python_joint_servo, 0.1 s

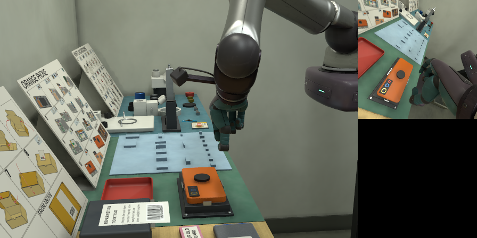R joints -23 67 50 68 120 -103 -14, 462 316 123, 0 -2 -100, -2 -100 2, 28, tips 16 17 107, 16 77 108, 7 44 74, -10 40 66, -22 39 60. Torso joints 720. Base. Camera 589 1148 406, -5 -97 -25, -100 6 -2
arm.servo_j([-0.397, 1.175, 0.873, 1.186, 2.089, -1.802, -0.243])
arm.gripper.move(0.028)
arm.move_thumb(0.016, 0.017, 0.107)
arm.move_index(0.016, 0.077, 0.108)
arm.move_middle(0.007, 0.044, 0.074)
arm.move_ring(-0.010, 0.040, 0.066)
arm.move_little(-0.022, 0.039, 0.060)
torso.move(0.720)
base.move(0.000, 0.000, 0.000)

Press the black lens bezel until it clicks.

arm.servo_j([-0.395, 1.170, 0.876, 1.195, 2.095, -1.805, -0.240])
arm.gripper.move(0.029)
arm.move_little(-0.021, 0.039, 0.059)
